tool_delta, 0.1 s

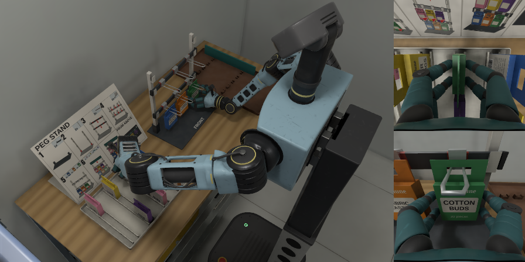R -13 1164 1183, -83 18 52, 53 0 85, 77, tips 18 -46 131, 19 47 131, -19 47 131, -19 -46 131. L -288 1160 745, -21 96 16, 59 0 81, 17, tips 19 16 130, 19 -17 131, -19 -18 131, -19 16 131. Base. Camera 2015, 0 77 63, 100 0 0

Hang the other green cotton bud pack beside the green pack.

R497500483500500500499t500499500i500500500m500500500r500500500 L500500500500500500485t500495498i500510497m500510497r500490496
